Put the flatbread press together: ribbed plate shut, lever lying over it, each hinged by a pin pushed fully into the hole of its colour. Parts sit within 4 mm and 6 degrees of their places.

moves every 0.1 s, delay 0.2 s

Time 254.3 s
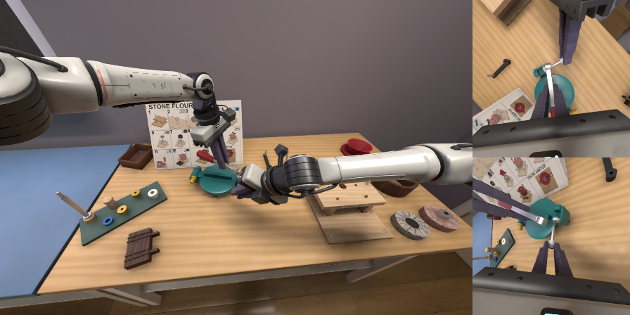C542 R495614327452579537581556485015e601545294 L485601348520598496455505411012e428519291

R500500500 L501513502497486498500
L500512501498491499500
L500510500498496500500
L500505500
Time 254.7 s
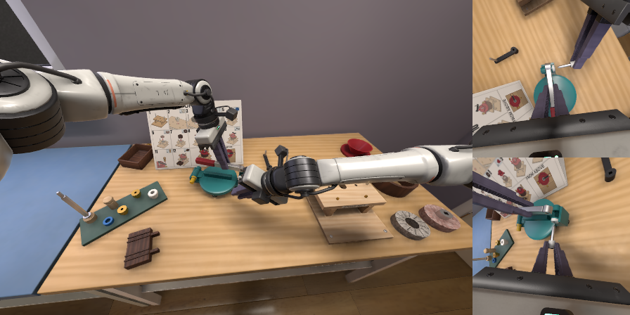C542 R495615328452579538581556485015e601546294 L486606351525597496478502402012e429523292

L500502500500499500500
hold
hold
hold
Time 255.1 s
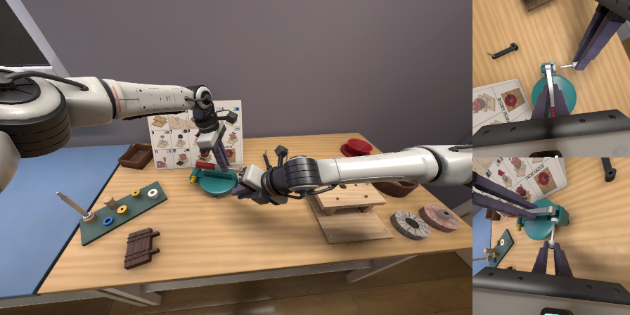C542 R495615328452579538581556485015e601546294 L486609351525597496483500401012e429524293

L500501500
L499503499
L499507499e502499500
L500511500e503502500
L500511501
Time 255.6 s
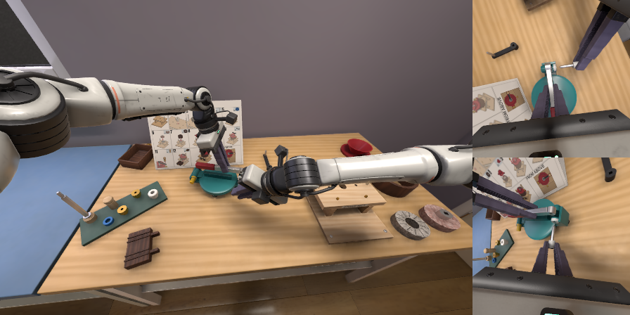C542 R495615328452579538581556485015e601546294 L486609351525597496483500401012e429525293

L500510500
L500506500
L500503500
hold
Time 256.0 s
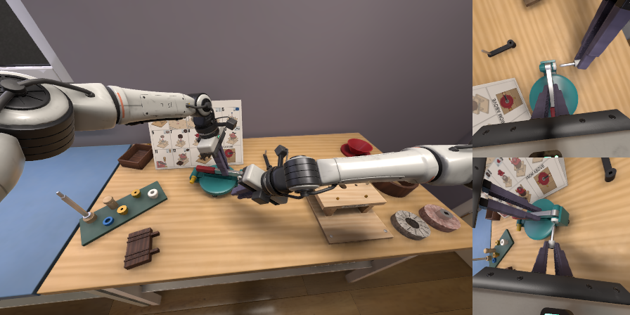C542 R495615328452579538581556485015e601546294 L486614351525597496483500401012e430526293

hold
R501500503
R501500506 L500501500
R501500508 L500504500
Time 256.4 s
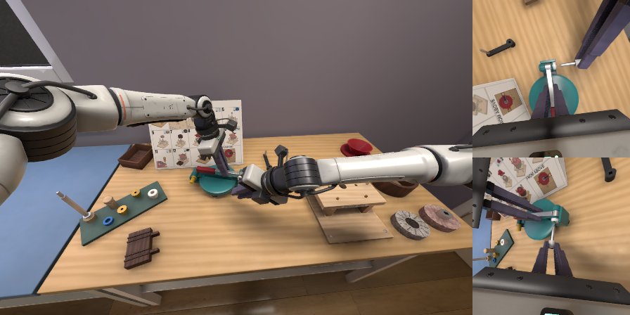C542 R495615328452579538581556485015e601546294 L486615351525597496483500401012e430526293

R501500509 L500507500
R502500510 L500513499
R503500512e501495500 L500519498
R503500515500501500500 L499520497
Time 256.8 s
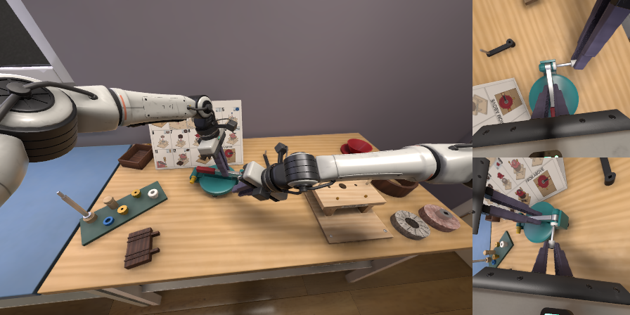C542 R496615331452579537581556485015e601545294 L486615351525597496483500401012e430527294

R503500517 L499520496
hold
R503500514
hold
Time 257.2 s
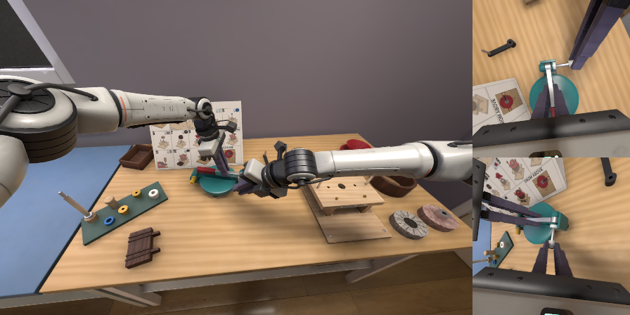C542 R496615333451580535581556484015e600545295 L486615352525597498483502401012e430527295

hold
R504500518504503500500 L499520493
R504500522505503499500 L498520490
R504500520 L498521489
hold
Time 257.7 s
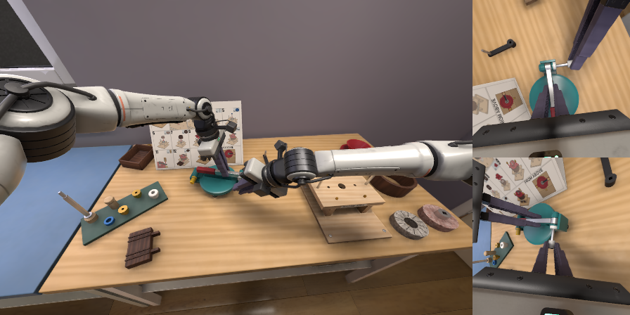C542 R496615334451580536581557484015e601545295 L486615352525597498483503401012e429526294

hold
hold
R504499517
R505499521
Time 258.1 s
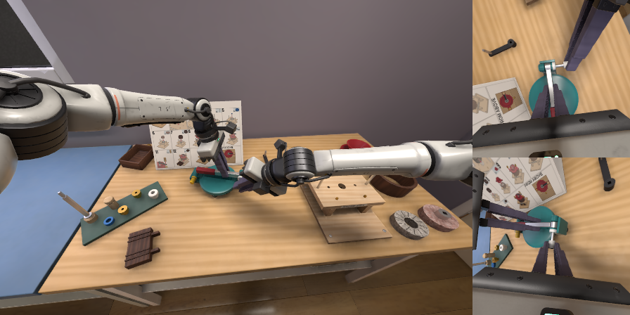C542 R496615335452579537581556485015e600545295 L486615351526597500484504401012e428525294

R505499524
R505499525
R505499523
R505499521
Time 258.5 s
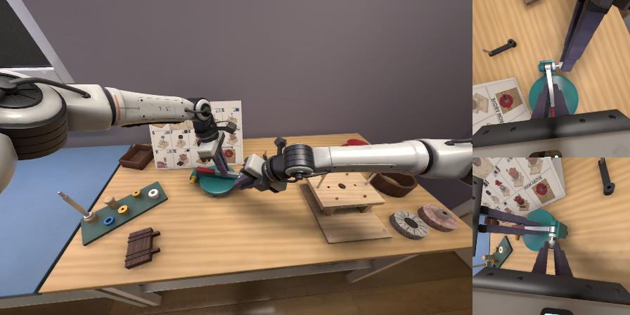C542 R497615339452580537581556485015e600545295 L486615351526597500484504401012e428525294

R504499518
R504500517504502499519 L499519492
R503499511 L499510496
R502499506e500499500 L500502500496502501500
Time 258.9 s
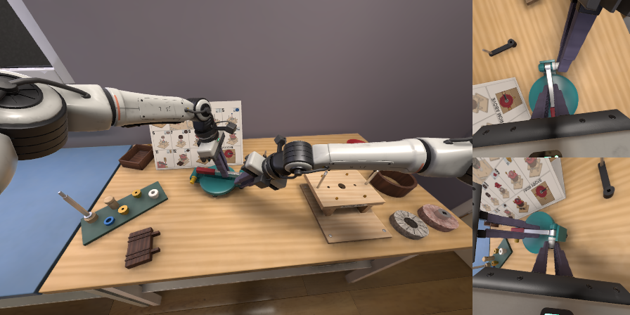C542 R497615341452580537581556485015e600544295 L486615351526597500484504401012e428525294

R502499504503502500500e500497500 L500499501
Re502499499 L500499501499501500524
hold
L500499501
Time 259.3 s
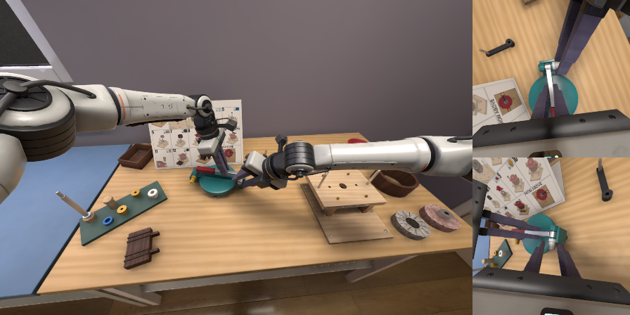C542 R498614340453579540581556485034e600543294 L486614350525597495483500402012e430526293

hold
hold
hold
hold
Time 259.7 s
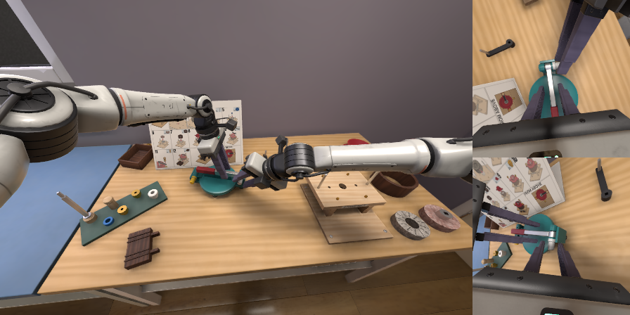C542 R498615341453579540581556485034e600544294 L486614351525597495482500402036e430527293

L500500500
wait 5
R499501501
hold
hold
hold
R504495496 L498491500
R508488490 L495480501
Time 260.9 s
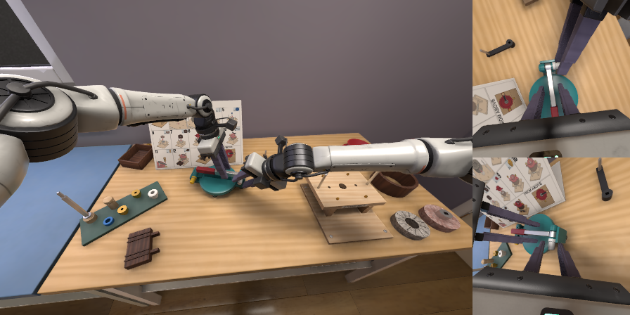C542 R498615341453579540581556485034e600544294 L486614351525597495482500402036e430527293

R512480483 L492466502
R517474479500500500506 L487458500
R525473479 L475465494
R529475481 L464478486
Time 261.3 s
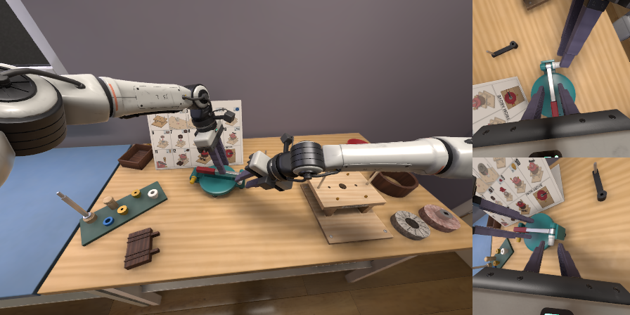C542 R501610337453578540581557485034e604542291 L484606351525597495482500402036e428522292

R523481486 L456492482
R516488490 L452502479
R508494495 L451506478
R502498499 L451506478500500500504e455501477
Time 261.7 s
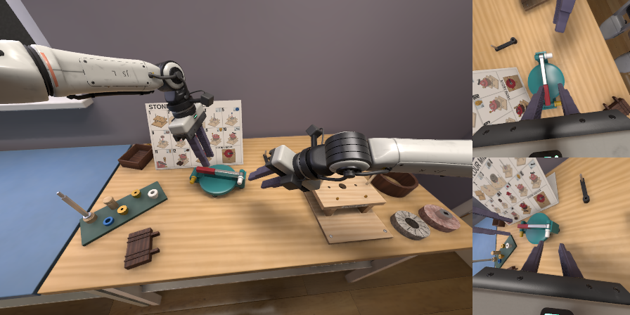C542 R512599329453578541581557485040e616537280 L469595346525597496483500402036e414513286

L452506478e457505476
L454505479e462509477
L463504483e470511480
Re499496500 L474503487e480508486
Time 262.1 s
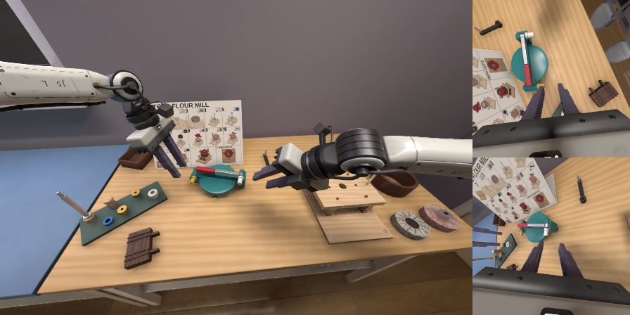C542 R514597327453578540581557485040e618537278 L447597336526597496483501402040e394513276

L487502494
hold
L500501500
hold
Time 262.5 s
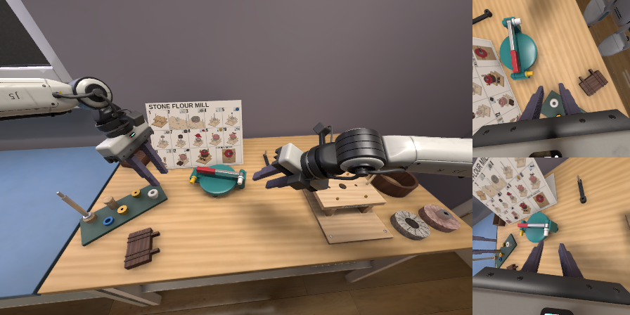C542 R514597327453578540581557485040e618536278 L435598330526597496483501402040e384516268

hold
hold
hold
hold
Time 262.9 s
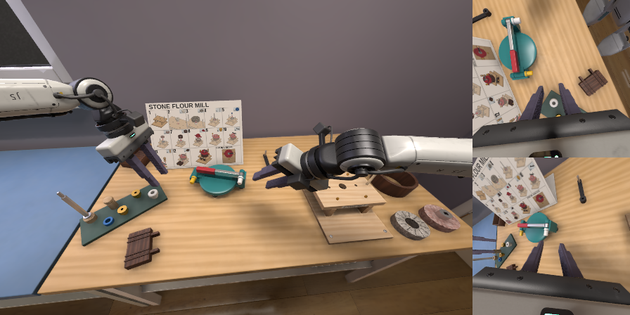C542 R514597327453578540581556485040e618536278 L435599330525597496483500402040e384516269

hold
hold
hold
hold
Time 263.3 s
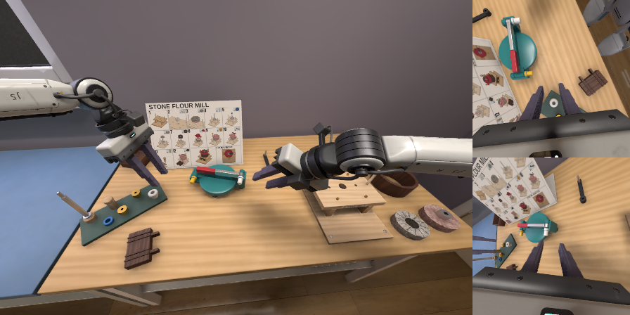C542 R514597327453578540581556485040e618536278 L435599330525597496483500402040e384516269

done
